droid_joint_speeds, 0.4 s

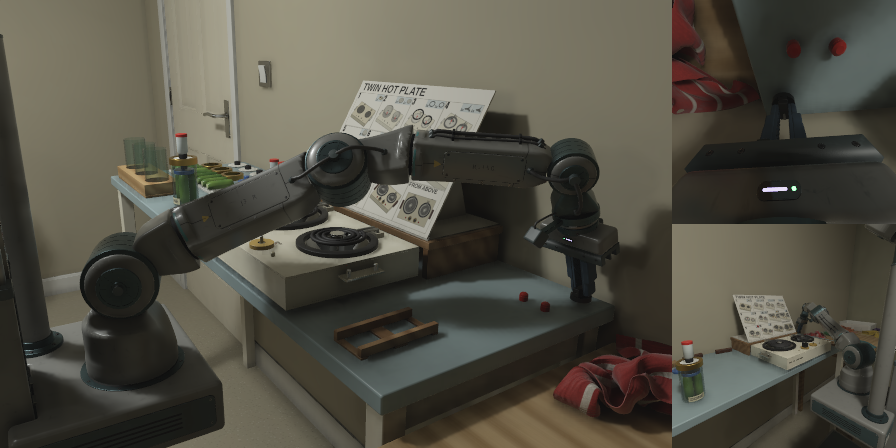R joints 18 61 -43 40 51 75 -48, 726 -354 34, 33 2 -94, -4 100 1, 12. Torso joints 379. Base. Camera -83 -899 412, 49 82 -29, 86 -51 0

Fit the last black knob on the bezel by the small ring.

[-0.11, -0.33, -0.03, 0.19, -0.13, 0.14, 0.02, 1.00, 0.000, 0.000, 0.000, 0.000]
